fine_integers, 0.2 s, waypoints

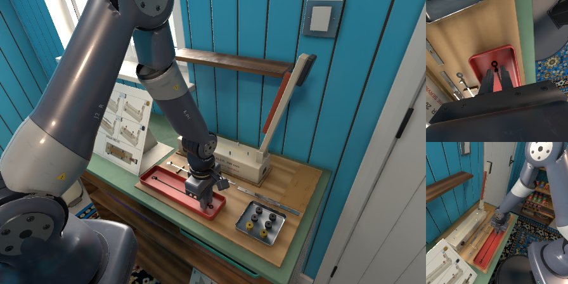R 315 -253 27, 0 0 -100, -84 55 0, 18. Base. Camera -168 -311 600, 81 4 -59, 1 -100 -6
31548,-25282,2681,14951,-27623,-8,1768,0,0,0

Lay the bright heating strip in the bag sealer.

31592,-25314,2964,14949,-27633,-17,1768,-3,-1,-1
